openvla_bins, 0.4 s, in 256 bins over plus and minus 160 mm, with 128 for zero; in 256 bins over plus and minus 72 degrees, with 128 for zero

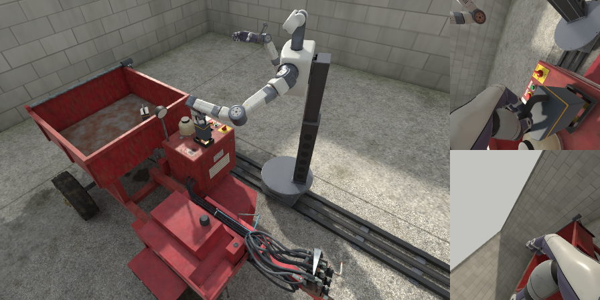R 112 -807 1905, -60 52 -61, -79 -51 33, 96, tips 15 -12 123, 21 106 124, 4 106 125, -13 107 122, -28 104 102. L -176 -220 1847, -32 51 80, -78 34 -53, 0, tips 17 -44 123, 20 -55 125, 5 -56 125, -12 -57 121, -27 -52 110. Base. Camera 2092, -6 -72 -69

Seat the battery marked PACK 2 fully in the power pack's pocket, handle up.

128 128 128 128 128 128 255 128 128 128 128 128 128 128 128 128 128 128 128 128 128 128 129 140 137 128 128 128 0 128 128 128 128 128 128 128 128 128 128 128 128 128 128 128 128 128 128
